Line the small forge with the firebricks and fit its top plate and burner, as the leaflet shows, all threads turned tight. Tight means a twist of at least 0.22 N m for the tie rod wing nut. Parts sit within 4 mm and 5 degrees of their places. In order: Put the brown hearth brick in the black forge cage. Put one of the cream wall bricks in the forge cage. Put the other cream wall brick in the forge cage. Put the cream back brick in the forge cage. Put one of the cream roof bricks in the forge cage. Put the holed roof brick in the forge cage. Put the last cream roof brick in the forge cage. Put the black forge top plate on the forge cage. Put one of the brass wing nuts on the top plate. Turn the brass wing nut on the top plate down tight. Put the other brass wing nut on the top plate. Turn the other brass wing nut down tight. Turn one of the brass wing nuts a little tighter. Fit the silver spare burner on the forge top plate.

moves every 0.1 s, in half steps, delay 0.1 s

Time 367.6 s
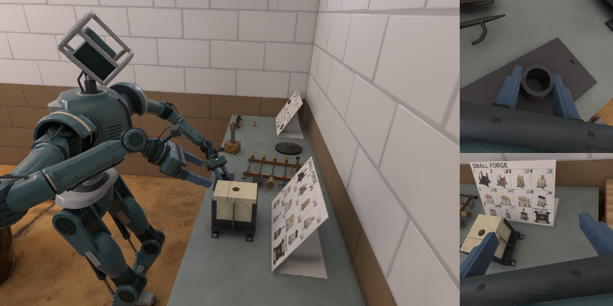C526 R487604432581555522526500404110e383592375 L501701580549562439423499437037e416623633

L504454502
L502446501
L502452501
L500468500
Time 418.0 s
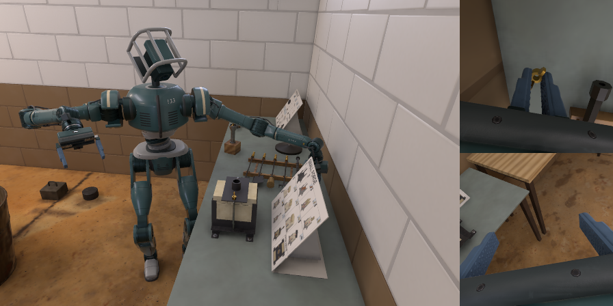C526 R381621475550555433420500440110e291608551 L614694558513599494409514539014e544634604

L456510437508500517500
L467514451505500514500e475446394
L479510473e481450418
L492504491501500501500e489470463
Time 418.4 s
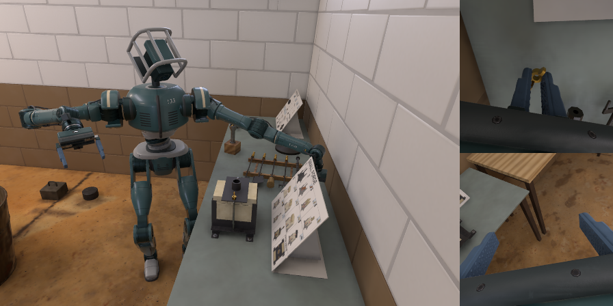C526 R381621475550555433420500440110e291608551 L605697546502600498408502539014e540627583

L497502500
hold
hold
hold
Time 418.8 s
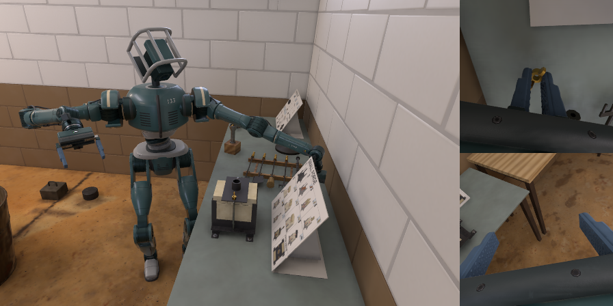C526 R381621475550554433420500440110e291608551 L605697545502600499408502539014e539623578

L504498513e515538544
L507494527e517556572
L507494535e515544567
L507492535
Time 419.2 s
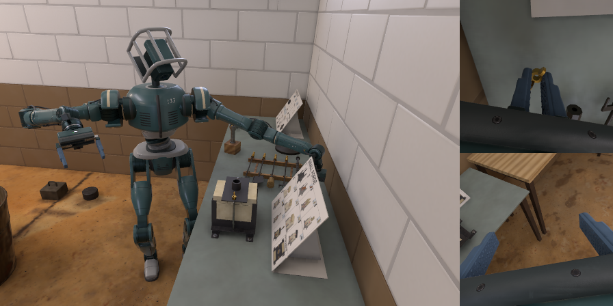C526 R381620475550554433420500440110e290608551 L606696549502600499408502539014e540630586

L505490545
L506484561
L503472575
L495462578499498501500e511502601
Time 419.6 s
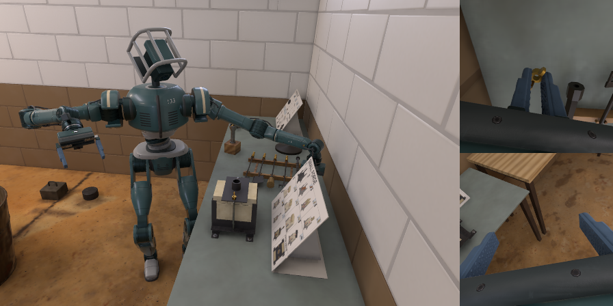C526 R381621475550554433420500440110e291608551 L607693560502600499408502539014e543634599

L475462560499494501500e503502598
L456472540500492500500e493514585
L443478530501490501500e485520573
L419486520501484501500e478528569
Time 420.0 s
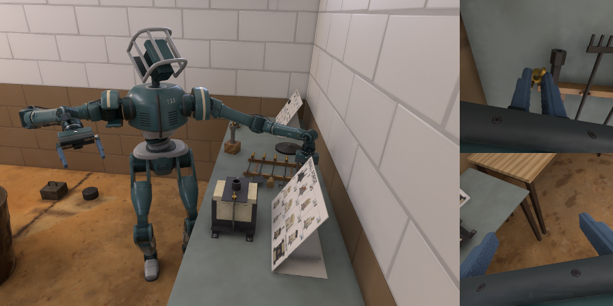C526 R381621475550554433420500440110e291608551 L601686571503600499407503536014e544636620

L395492510501478501500e471534567
L380496500501474501500e474522565
L377500488500472503500e482504553
L380508471500472503500e490500530
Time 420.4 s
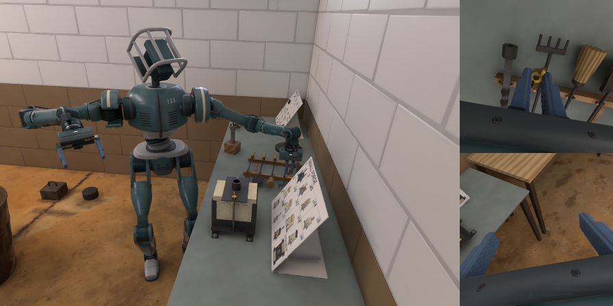C526 R381621475550555433420500440110e290608551 L579683573503600500402503521014e538641634

L390514456500474503500e503490506
L402518442499474504500e513486485
L409522435499476504500e513496465
L416524431497476503500e506514452
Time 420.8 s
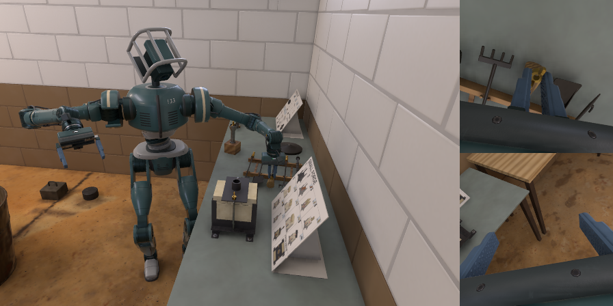C526 R381621475550555433420500440110e291608551 L556686563501600500400501502014e539639637

L420524432499478501500e499530445
L440532447499484501500
L464540463499492501500
L486544477499496501500
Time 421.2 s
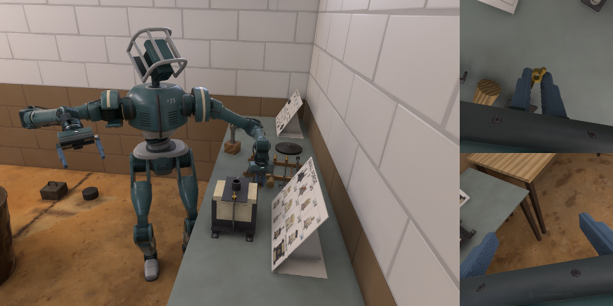C526 R381621475550555433420500440110e291608551 L541692552500600500401500489014e539644627

L495540486
L499526493
hold
hold
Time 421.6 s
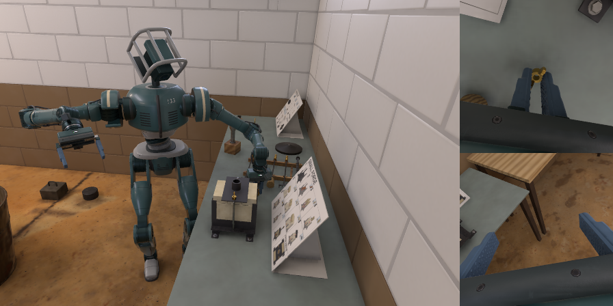C526 R381621475550554433420500440110e291608551 L540699549500600500401500488014e537648624

hold
L501504501
L501508501
L500510500
L499512499
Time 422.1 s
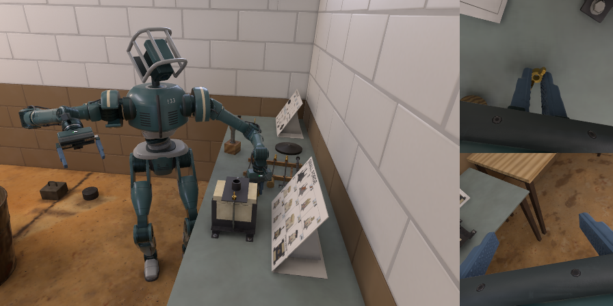C526 R381621475550554433420500440110e291608551 L540700549500600500401500488014e537648624

L500512500
L500510500
L500510500
L500510500
